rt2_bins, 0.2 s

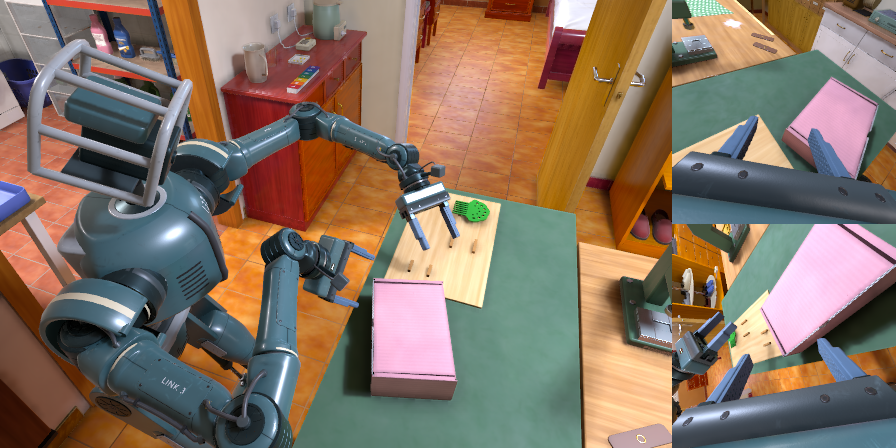R 434 34 1032, 61 38 -70, -23 -76 -61, 90. L 598 186 1025, 48 -65 -59, -82 -57 -3, 70. Base. Camera 491 -570 1720, -13 74 -66, 99 15 -2

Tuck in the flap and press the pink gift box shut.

0 127 126 129 127 126 132 46 127 129 130 127 132 132 92 128 128 128
